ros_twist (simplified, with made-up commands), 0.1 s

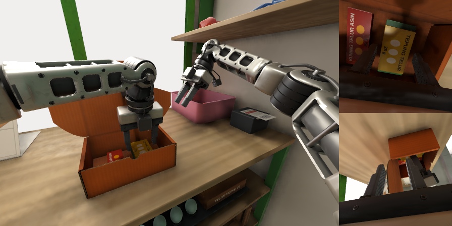R 531 -264 157, -3 59 -81, -100 -4 0, 38. L 474 -100 62, 18 1 -98, 5 -100 0, 66. Base. Head -24 21. Camera 125 -38 290, 85 -38 -36, -41 -91 0

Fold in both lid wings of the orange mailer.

right_twist: {linear: {x: 0.000, y: 0.000, z: 0.000}, angular: {x: 0.00, y: 0.00, z: 0.00}}
right_gripper: {position: 0.038}
left_twist: {linear: {x: -0.004, y: 0.026, z: 0.175}, angular: {x: -0.05, y: 0.01, z: 0.04}}
left_gripper: {position: 0.066}
cmd_vel: {linear: {x: 0.000, y: 0.000}, angular: {z: 0.00}}
head: {pan: 0.00, tilt: 0.00}
